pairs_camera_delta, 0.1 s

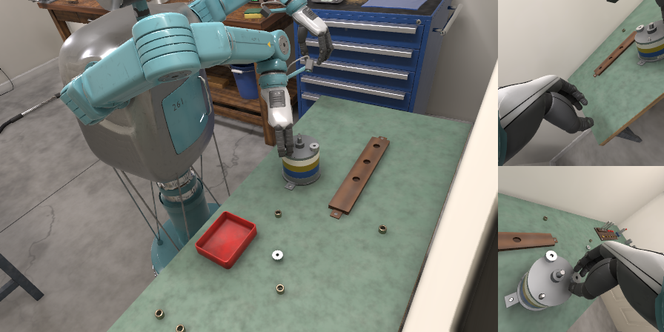R 85 -47 804, 14 74 66, -4 67 -75, 23, tips 15 27 124, 24 66 126, 6 66 125. L 188 -313 989, 14 75 65, -79 -31 53, 27, tips 15 -26 125, 23 -68 126, 6 -68 126. Base. Camera 606, -14 -75 -65

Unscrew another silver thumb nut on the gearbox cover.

R: position x=+1 y=+1 z=+1 rotation rx=+3.6 ry=+19.3 rz=+16.8 grip=-11 thumb thumb_x=+0 thumb_y=+5 thumb_z=+0 index index_x=+0 index_y=-5 index_z=+0 middle middle_x=+0 middle_y=-6 middle_z=+0 | L: position x=+0 y=+0 z=+0 rotation rx=-0.1 ry=+0.0 rz=+0.0 grip=+1 thumb thumb_x=+0 thumb_y=+0 thumb_z=+0 index index_x=+0 index_y=+0 index_z=+0 middle middle_x=+0 middle_y=+0 middle_z=+0 | base forward=+0 left=+0 turn_left=+0.0
